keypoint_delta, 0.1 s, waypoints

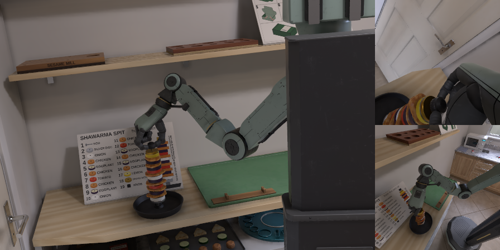R -185 488 1428, -8 99 15, -86 0 -51, 12, tips 22 34 128, 24 76 130, 8 53 84, -13 48 75. Base. Camera 1617, -3 28 96, 100 9 0

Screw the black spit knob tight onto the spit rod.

R493500497511499491526499522t501508497i502489496m500500496r500500497 B499500500
